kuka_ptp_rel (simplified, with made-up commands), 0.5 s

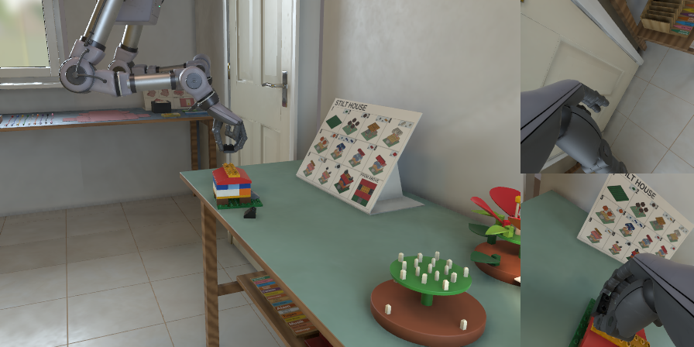R joints -32 9 126 8 -59 2, 294 -289 147, -4 2 -100, 100 7 -3, 25, tips 15 27 124, 22 67 126, 5 67 125, -12 43 55, -28 40 51. L joints -29 11 126 -4 -89 -1, 218 356 152, -47 26 -85, -88 -2 48, 96, tips 15 12 123, 26 -105 124, 5 -106 125, -16 -106 122, -39 -101 104. Torso joints 576. Base. Camera 230 -1637 428, 11 96 -26, 99 -12 0

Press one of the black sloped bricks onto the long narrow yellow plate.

R: PTP_REL {A1 -0.15, A2 0.86, A3 0.04, A4 0.24, A5 0.16, A6 0.59}
R: GRIP(10.2)
L: PTP_REL {A1 0.14, A2 -0.87, A3 -0.09, A4 -0.55, A5 -0.01, A6 -0.52}
SET_base({forward 0.0, left -28.4, turn_left -0.04})
